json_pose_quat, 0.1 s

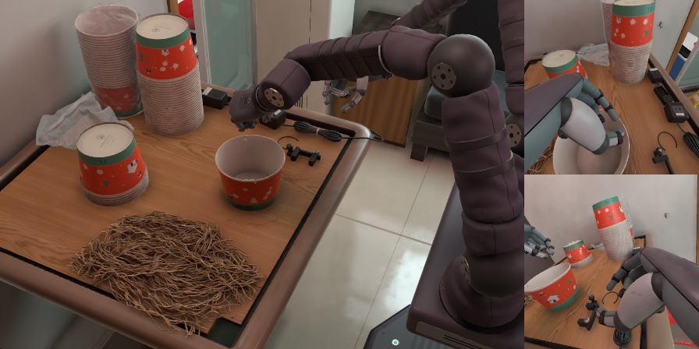R 522 -275 117, 18 84 -52, 98 -10 19, 17, tips 15 18 139, 15 66 141, 6 35 80, -9 32 70, -23 32 63. L 637 -53 192, 1 -50 -87, -99 -14 7, 2, tips 16 -28 138, 16 -55 138, 7 -35 79, -9 -32 69, -22 -32 62. Camera 131 959 1070, 32 -65 -68, -90 -43 -2
{"right": {"position": [0.522, -0.275, 0.117], "rotation": [0.264, -0.614, -0.617, -0.415], "gripper": 0.017, "thumb": [0.015, 0.018, 0.139], "index": [0.015, 0.066, 0.141], "middle": [0.006, 0.035, 0.080], "ring": [-0.009, 0.032, 0.070], "little": [-0.023, 0.032, 0.063]}, "left": {"position": [0.637, -0.053, 0.192], "rotation": [0.192, 0.736, -0.627, 0.171], "gripper": 0.002, "thumb": [0.016, -0.028, 0.138], "index": [0.016, -0.055, 0.138], "middle": [0.007, -0.035, 0.079], "ring": [-0.009, -0.032, 0.069], "little": [-0.022, -0.032, 0.062]}}

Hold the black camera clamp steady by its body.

{"right": {"position": [0.529, -0.239, 0.099], "rotation": [0.258, -0.583, -0.681, -0.360], "ring": [-0.009, 0.032, 0.069], "little": [-0.023, 0.032, 0.062]}, "left": {"position": [0.637, -0.104, 0.174], "rotation": [0.126, 0.739, -0.656, 0.090], "gripper": 0.011, "thumb": [0.015, -0.022, 0.139], "index": [0.015, -0.061, 0.140], "middle": [0.007, -0.035, 0.080], "ring": [-0.009, -0.032, 0.071], "little": [-0.022, -0.032, 0.063]}}
